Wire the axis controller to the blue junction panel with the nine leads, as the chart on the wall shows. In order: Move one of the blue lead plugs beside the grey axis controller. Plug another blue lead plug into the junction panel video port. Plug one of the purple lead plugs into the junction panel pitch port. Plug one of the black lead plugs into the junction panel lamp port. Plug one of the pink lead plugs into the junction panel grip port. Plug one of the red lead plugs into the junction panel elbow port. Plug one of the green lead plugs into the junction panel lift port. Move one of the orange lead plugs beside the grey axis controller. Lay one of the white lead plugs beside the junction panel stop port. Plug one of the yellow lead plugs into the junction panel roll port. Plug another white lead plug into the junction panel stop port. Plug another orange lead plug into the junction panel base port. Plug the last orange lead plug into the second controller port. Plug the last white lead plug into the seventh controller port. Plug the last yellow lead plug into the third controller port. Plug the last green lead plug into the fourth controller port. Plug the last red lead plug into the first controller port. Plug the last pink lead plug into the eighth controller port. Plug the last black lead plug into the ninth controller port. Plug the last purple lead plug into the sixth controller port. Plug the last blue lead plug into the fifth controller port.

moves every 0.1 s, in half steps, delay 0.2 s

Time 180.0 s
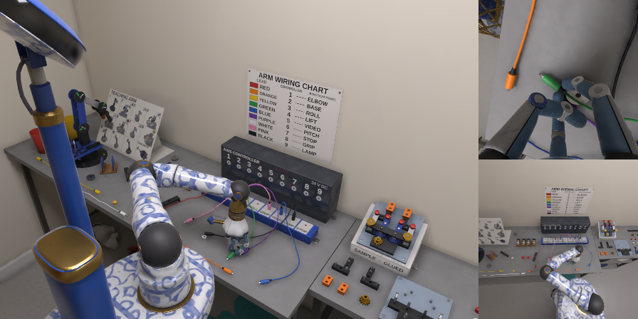C532 R497754502491599490562514577024t500529602i513507646m487508647e423675510

Rm514492492
Ri484492489m517491488
Ri481493486m519494486
Rm519496487
Ri481497488
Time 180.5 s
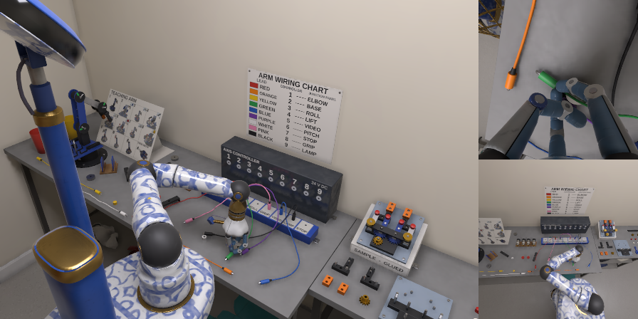C532 R497754502491599490562514577013t500529602i507499643m493499643e423675510

Rt500500499
hold
hold
Ri502503501m497503501
Ri512507502m488507502
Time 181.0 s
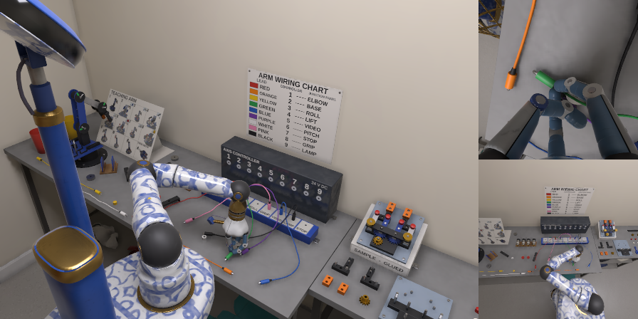C532 R497754502491599490562514577013t500528601i507498642m493498642e423675509

Rt500500501i511506501m489506501
Ri513507503m488508503
Ri502504503m498504503
Ri497503502m503503502
Rm506501501
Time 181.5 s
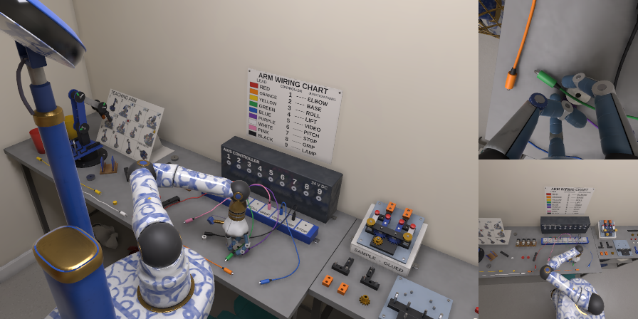C532 R497754502491599490562514577031t500529602i519506645m481507646e423675509

Rt500500499i496500500
hold
hold
R500484500
R502468499
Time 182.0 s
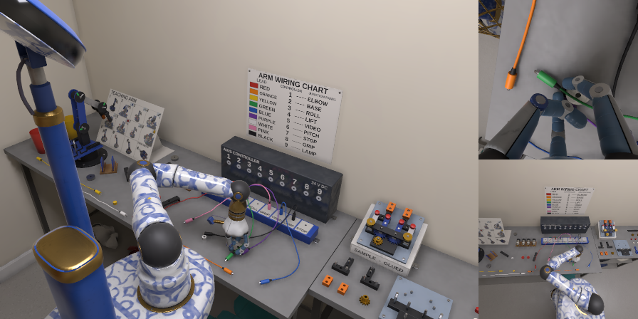C532 R497754502491599490562514577024t500529601i514507646m486508647e423675509

R508464502t500500501
R515470504
R509482503
R504494502
hold
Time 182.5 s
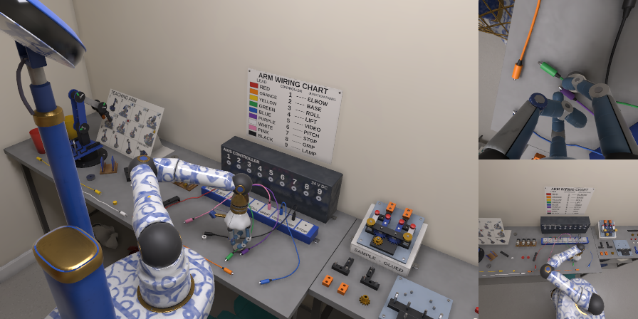C532 R499746503491599490562513577024t500529602i514507646m486508646e425671510

hold
R493512497488504511500e516514506
R489522495476508521500e532524512
R491528497476508521500
R492532496480506516500
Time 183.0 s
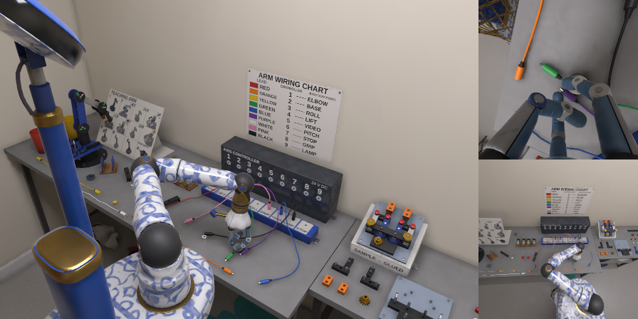C532 R498748502483597481563525574024t500528602i514507646m486508646e429673511

R495532496488502511500
R496528498
R498516497
R499504498
Ri500502502m499502502
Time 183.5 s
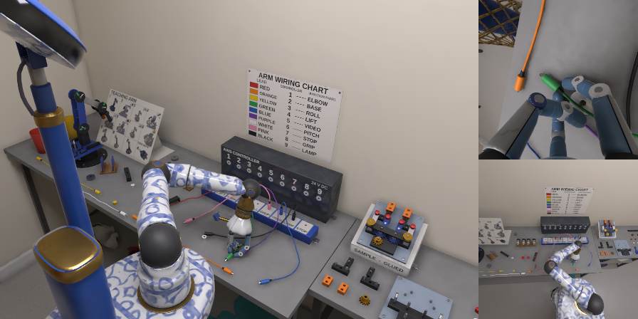C532 R496755501475593472562538569023t500529602i513507646m487507646e434678513

Ri501503502
Ri501505503m498504503
R499506498i502506503m497505503
R499508498i502507503m496506503
Ri503509503
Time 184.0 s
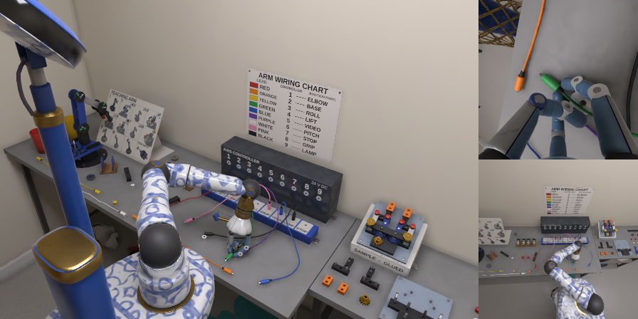C532 R496755501475593472562538569022t500529602i513506647m487507647e434678513

hold
hold
Ri491495497m509495497
Ri483490489m517490489
hold
Ri486496491m514496491
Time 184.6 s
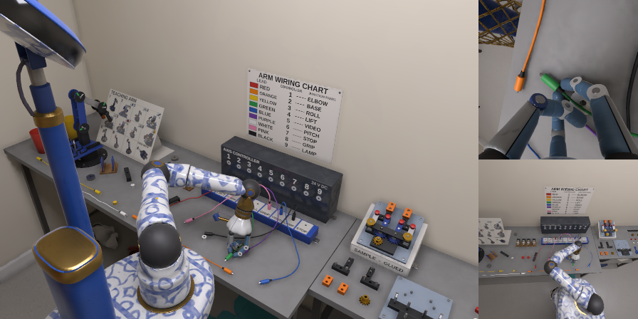C532 R496756501475593472562537569018t500529602i510505646m490505646e434678513

Rm514500493
Ri485500493m514500493
hold
Rt500500499i489496493m511496493
Rt500500498
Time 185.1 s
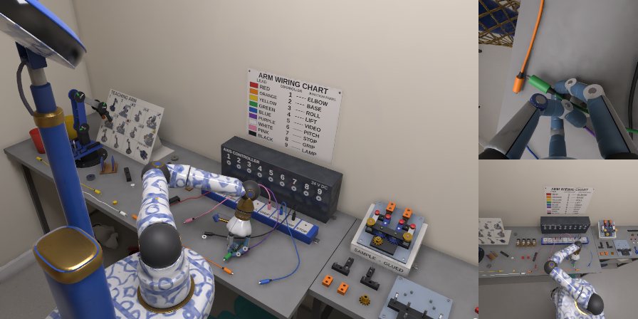C532 R496756501475593472562538569009t500528602i505500642m495501642e433678512

hold
Rt500499500
Rt500500501
hold
Rt500500501i506510505m494508505
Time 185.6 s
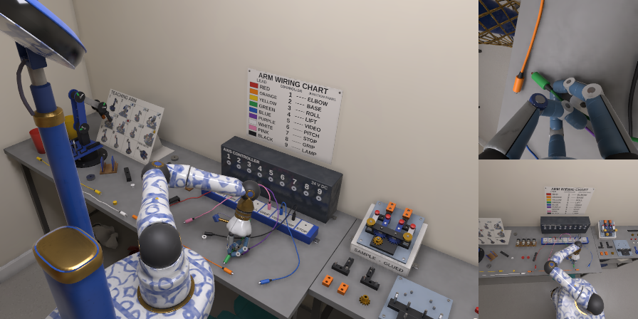C532 R496756501475593472562538569011t500528601i505497641m495499641e433678512

Ri508511506m492509506
Rm493508504
Ri508507504m491507504
Rt500500499i511510505m488510505
Ri514513505m485513505
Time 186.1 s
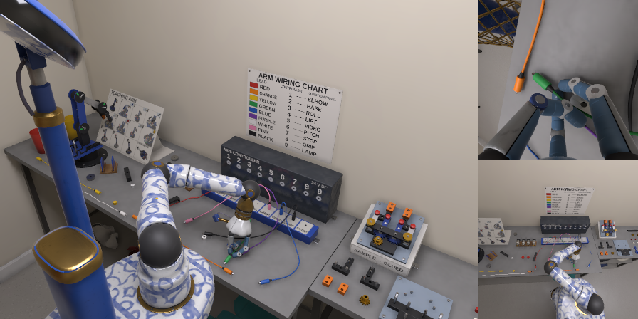C532 R496756501475593472562538569017t500528602i509504645m491504645e433678512

Ri516515506m484515506
Ri517515506m484515506
Ri515514505m488513505
hold
hold
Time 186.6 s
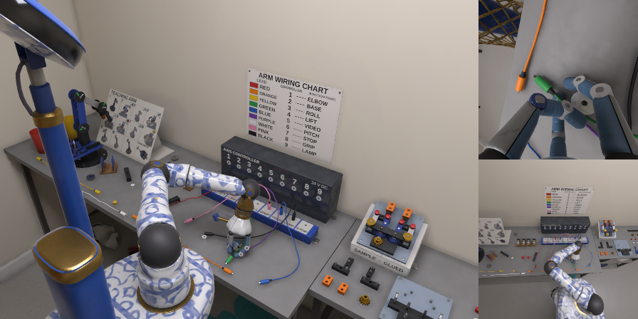C532 R496755501475593472562537569027t500528601i516509647m484509647e433677512

hold
hold
R502494503
R503478505
R512474507t500500501i490492497m509492497
R521476510i483485494m513487495e515496504
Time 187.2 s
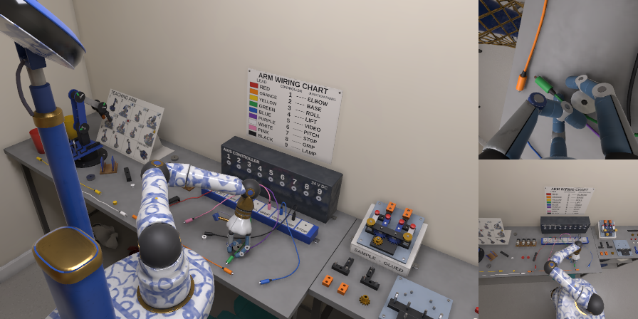C532 R496753501475593472562537569041t500528601i524517650m477517650e433676513

R516486509m510490496
Ri493494497
hold
hold
R493512483500490500500
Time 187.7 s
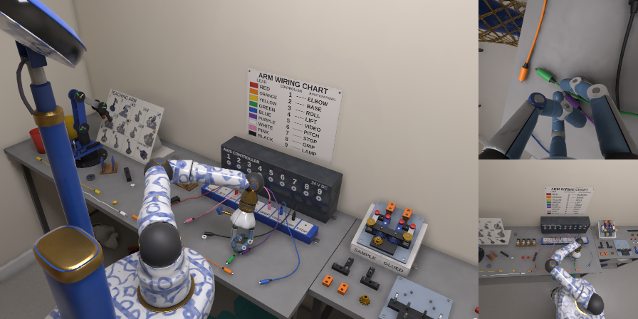C532 R499749503475593472562538569020t500528602i510505645m487507646e436675513

R484526470500480500500
R486532476500486500500t500500499
R494530487
R497518495t500500499
Rm499502501
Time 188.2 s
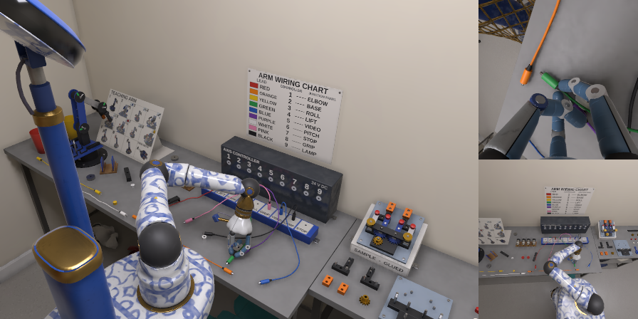C532 R497754498478593470555537575019t500528602i509504645m487507646e432677512

Rm497505503
Rt500500501m495508504
R500506500m494510505
Rt500500501m494511505
Rm494513505
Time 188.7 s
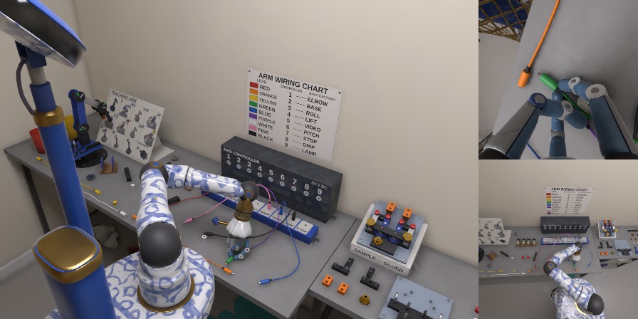C532 R497756498478593470555537575019t500528602i509504645m488505645e432678512

Rm493515505
Rt500500499m493516506
Rm492517506
Rm492518506
Rm490520506
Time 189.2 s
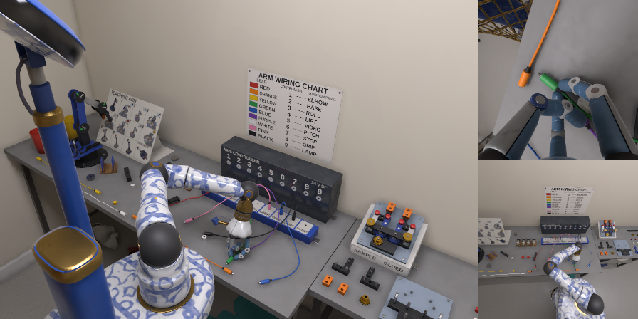C532 R497756498478593470555537574018t500528602i510504645m489506645e432678512

Ri487494493m504506502
Rt500500501i482491487m517494489
Ri484493489
Ri488498493m516496490
Ri489504496m514498492
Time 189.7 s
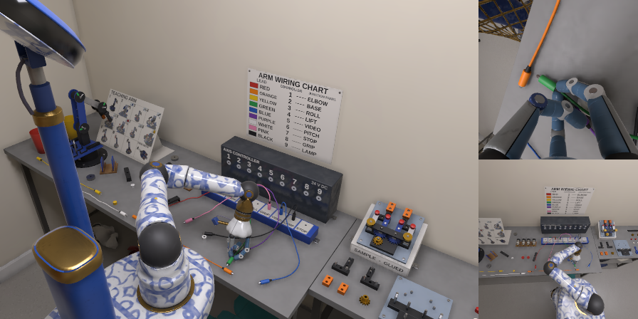C532 R497756498478593470555537574015t500528602i506497641m490504644e432679512

Ri490506497m514497493
Rt500500499i491507498m513496493
hold
Ri491507498m513495492
Ri491507498m513494492
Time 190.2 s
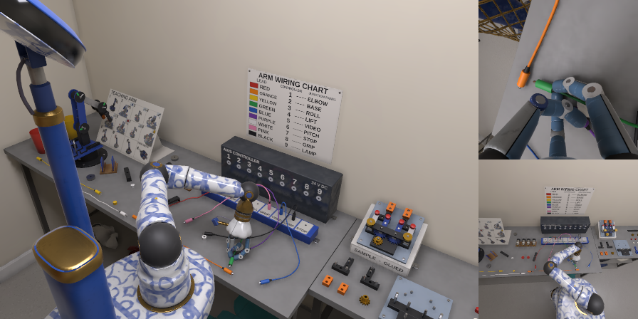C532 R497756498478593470555538575015t500528602i506496641m490504643e432679512

hold
hold
R498484501
R498466501
R500460500e493482500
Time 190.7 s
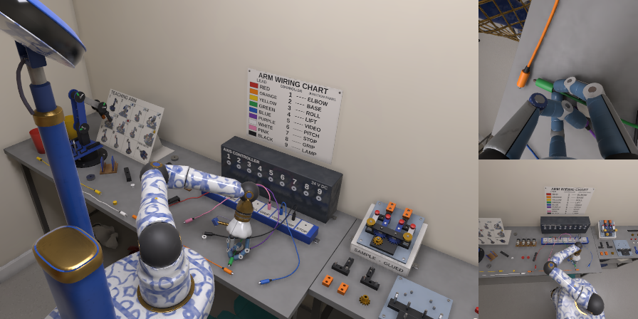C532 R497756498478593470555538575015t500528601i507498642m490504643e432678512

R500464500e496490501
R500478500e497492499
hold
hold
hold
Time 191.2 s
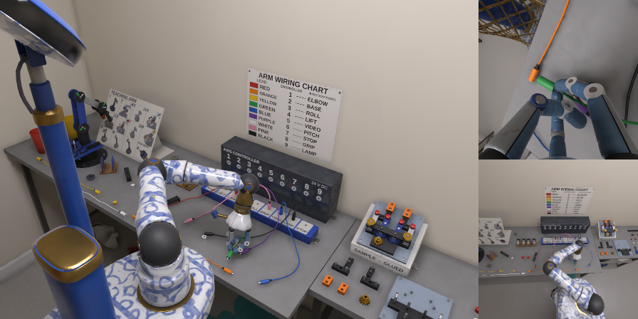C532 R497748498478593470555537575015t500528601i507499642m490504643e431674512

R501484504
R498464511
R495434521502500499500
R493406529504500499500e487448492
R492392534507500500500
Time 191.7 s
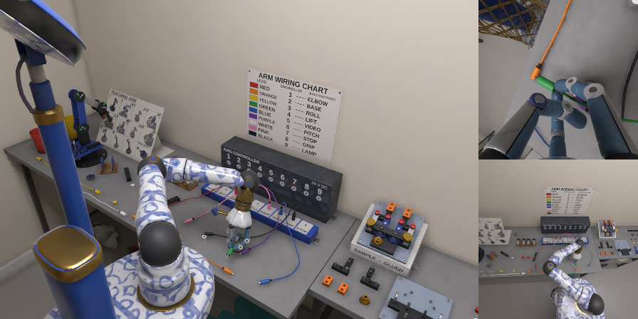C532 R497744499478593470555537575015t500528601i507499642m490504643e431672512

R492390534511500498500t500500501e491408480
R492390534515498497500t500500499m514495492
R492390534521496495500
R492394534528490495500
R493398533537482497500m514495491
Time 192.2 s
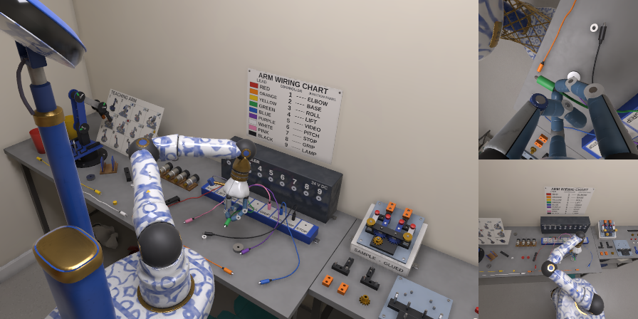C532 R494712509481596481555527579015t500528601i507499642m490504644e426647505

R497404538544474494500t500500501
R497416545548468489500e479440454
R498436562548466485500e480458463
R500454579545466484500e487470473
R503462590539466483500e496480483
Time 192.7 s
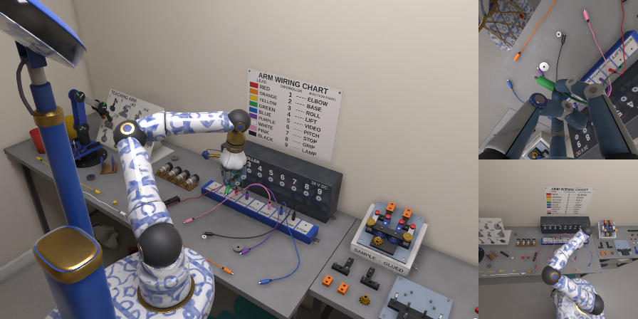C532 R493688520488598512539494592015t500528601i508500642m490504643e422632496

R503464594534466482500e502488492
R503466594530468480500e506494498
R505466598530468480500e509498503
R507464599529468478500
R509462600526470478500
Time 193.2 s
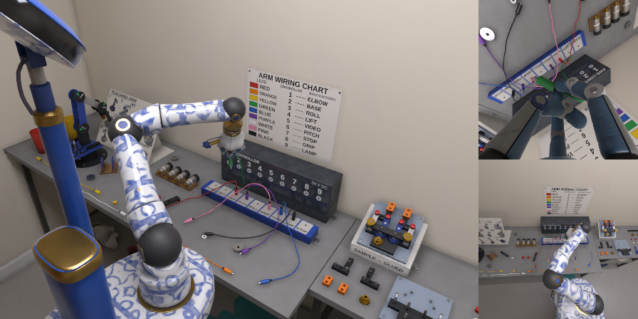C532 R494675548494589544501456590015t500528601i508500642m491504643e422626492

R508464598525472476500
R509468595524472474500
R508470591523472473500e523516520
R509472588523472473500e524520522
R510472587522474471500
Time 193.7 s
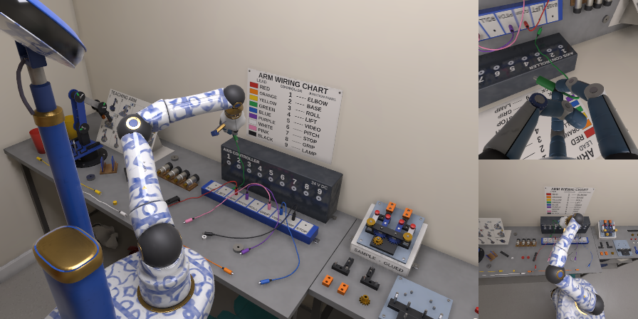C532 R496666573497580560469442575015t500528601i508500643m491504643e428627495

R510474583519474471500
R507478565519474471500
R509484545515478473500
R506492523510488483500
R503500508
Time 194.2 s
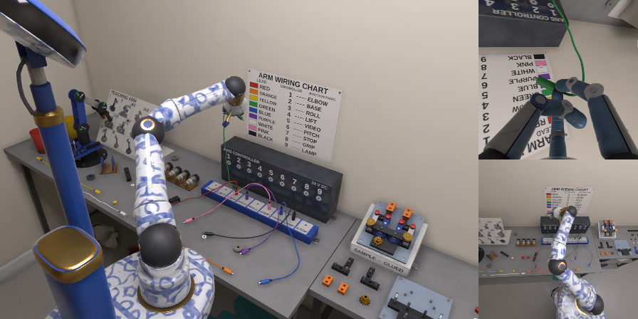C532 R498657597500567574433445550015t500528601i508500643m491504643e437632501

hold
R500502500
hold
hold
hold
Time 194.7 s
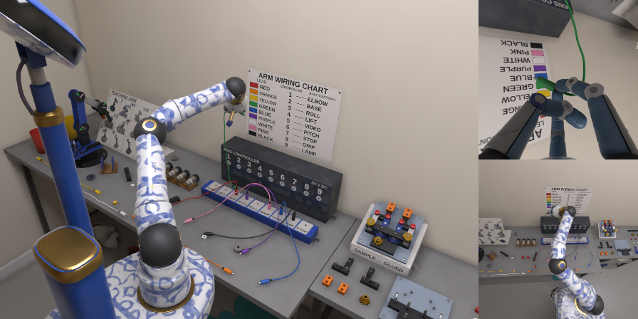C532 R499657599501565576429447546015t500528601i508500643m491504643e436632501

hold
hold
R504484502504490488500
R506462506508480476500
R508436504507478471500
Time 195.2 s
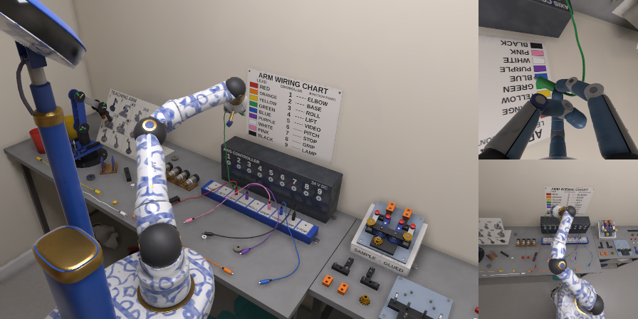C532 R499657599501565576429446546015t500528601i508500643m491504643e436632501

R508414504505478472500e528484495
R506406498505478472500e532482493
R503408493505478472500
R502412484504480471500
R502414474503480472500
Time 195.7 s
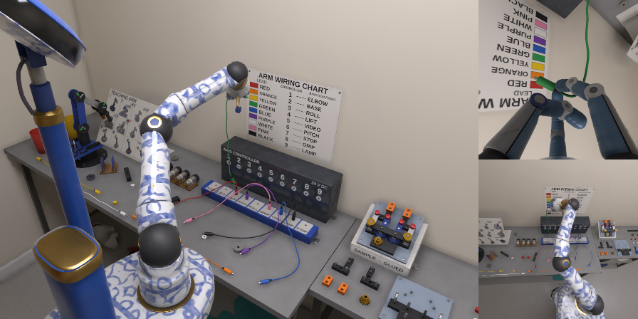C532 R501638600501560580410465527015t500528601i508500643m491504643e442628500

R498412465503480472500
R496412455501478473500
R492430445501478473500
R494456437499480474500
R490476427499480474500
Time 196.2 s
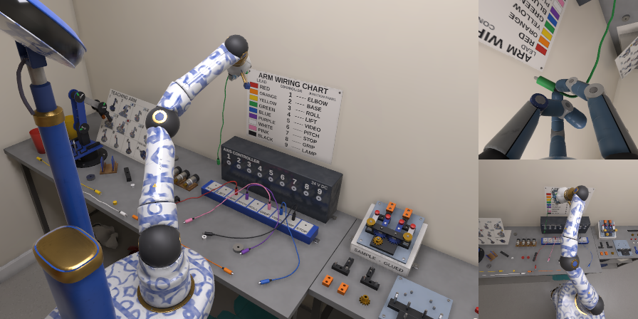C532 R500611590502558582400495506015t500528601i508500643m491504643e448618491

R487486417497478473500e451480470
R485492406495478472500
R485494402494478473500
R482496394493478476500
R481498390492478474500
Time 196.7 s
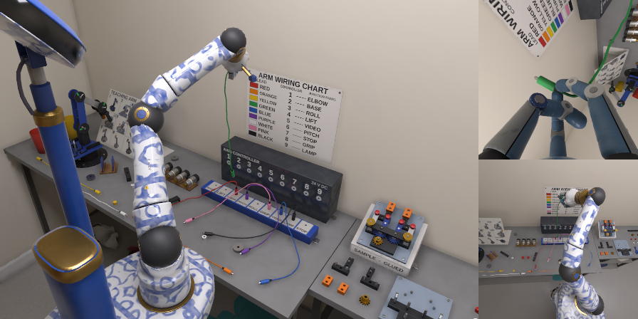C532 R497606568501558581403521486015t500528601i508500643m491504643e435611482

R481498392492478474500
R480498398490478475500e470478448
R482498409489476476500e478474442
R483498417489476476500e484476441
R482500427489476476500e489484455
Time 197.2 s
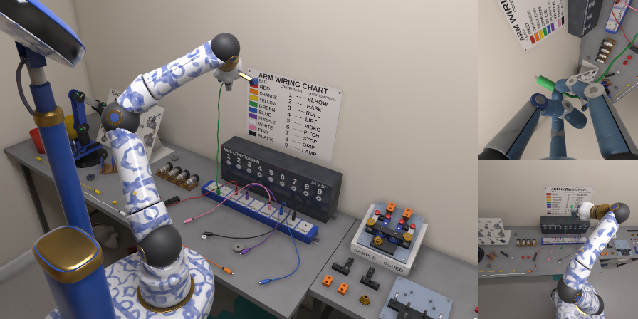C532 R493605541500562579415541467015t500528601i508500643m491504643e425606471

R482500437487474477500e491490472
R484498448487474477500e497492481
R484498455488474479500e498488472
R484500465487474480500e503486464
R487500473487472480500e507488471
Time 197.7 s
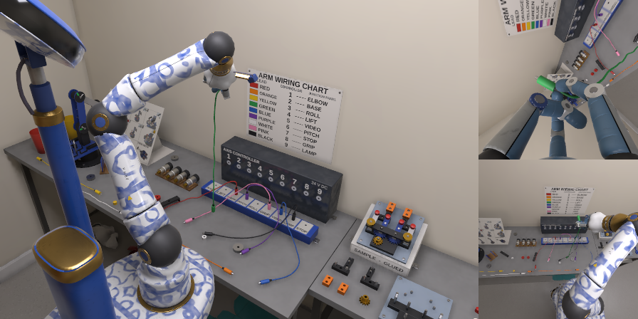C532 R488605522497569572437555445015t500528601i508500643m491504643e421603460

R487504485487472480500e507492486
R488508493488474482500
R493508497492484491500
R499502498496494498500
hold
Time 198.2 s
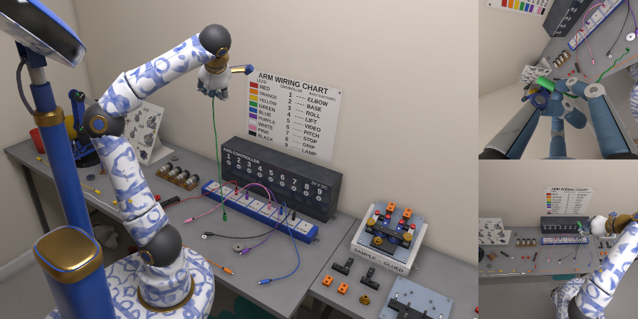C532 R484606515494578562466557425015t500528601i508500643m491504643e422600454

hold
hold
R500500500
hold
hold
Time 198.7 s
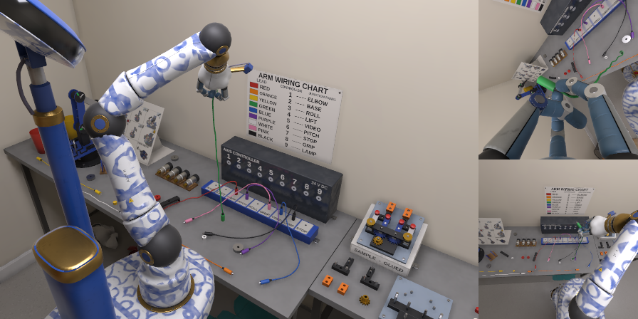C532 R484606515493579561467556424015t500528601i508500643m491504643e423600454

hold
hold
R496528501494486492500
R489558502490472485500
R486570504489468483500
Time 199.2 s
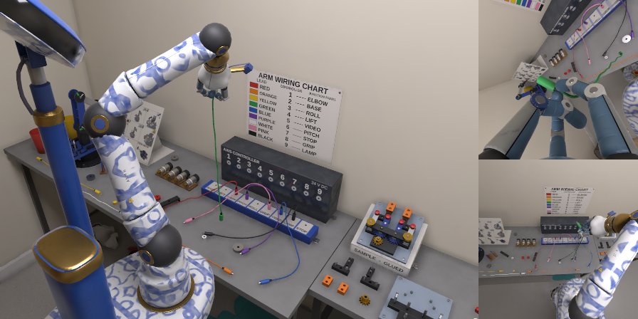C532 R484607515493579561469556423015t500528601i508500643m491504643e422600454

R487572502489468483500
R488574501489468483500e481506493
R488576501489466483500
R487576499488464486500
R487574499487466487500
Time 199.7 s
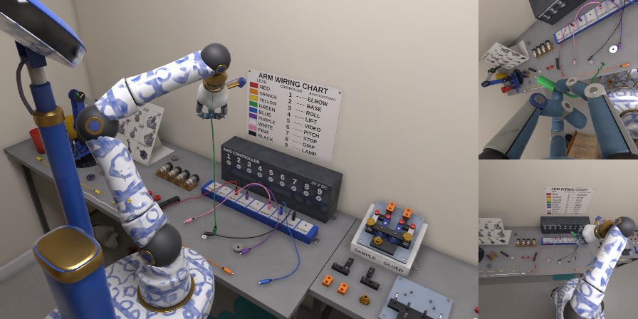C532 R480628515489586550503551414015t500528601i508500643m491504643e417602454

R489572498488468489500
R491568497489470491500
R493550497491476494500
R494528499495484496500
R497510499
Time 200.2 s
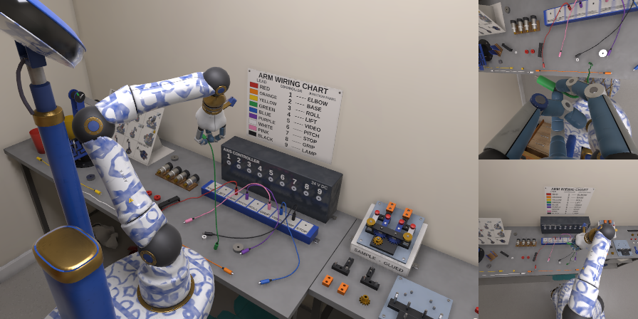C532 R477647514484591537533540415015t500528601i508500643m491504643e416603454

R499502498499498498500
hold
hold
R503522527499500498500
R508546555498498494500
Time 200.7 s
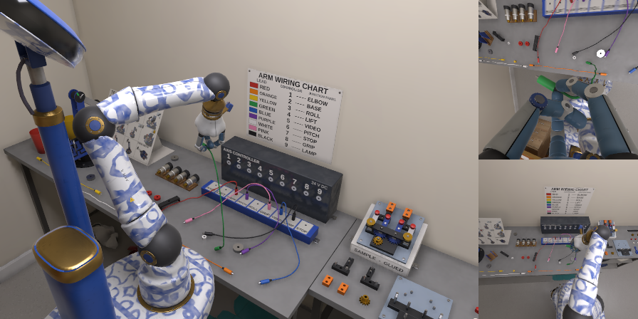C532 R476650514484593534541537417015t500528601i508500643m491504643e416602453

R510558573497488473500
R508562577494476451500
R504560574491468436500
R504558570489462430500
R504558570484460429500
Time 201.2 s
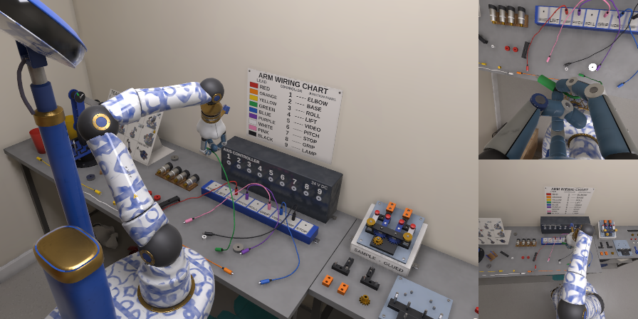C532 R479664530503596528558521422015t500528601i508500643m491504643e411609463

R503560573482458430500
R505564576479456432500
R506568578476454436500
R508572584475452437500
R508576587476452439500
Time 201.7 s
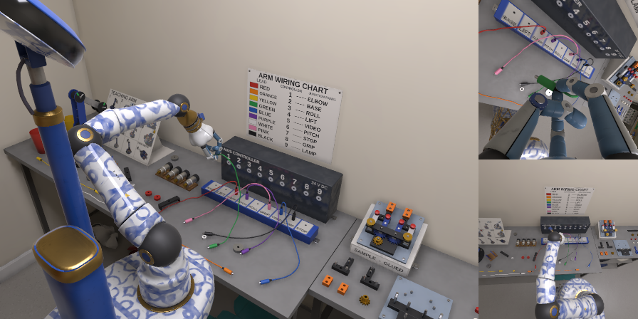C532 R481680548548585523580469448015t500528601i508500643m491504643e397627473

R508576587476452444500
R509576585477452448500
R511578584479454451500
R511578584483454456500e505604533
R510578583485456464500e513600530
